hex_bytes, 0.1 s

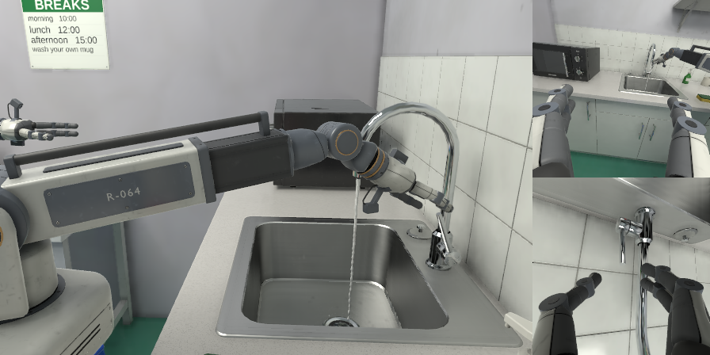R 323 270 764, 81 54 23, -34 12 93, 55, tips 0 -37 146, 12 35 147, -12 35 147. L -555 202 1114, 100 7 2, 2 -5 -100, 126, tips 0 75 145, 12 -74 147, -12 -74 147. Camera 617, 0 28 96, 100 -1 0

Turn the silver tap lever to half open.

7FC7F57487DE85782066E800800800800800800800800800800800800800800800000800800800800800800800800800
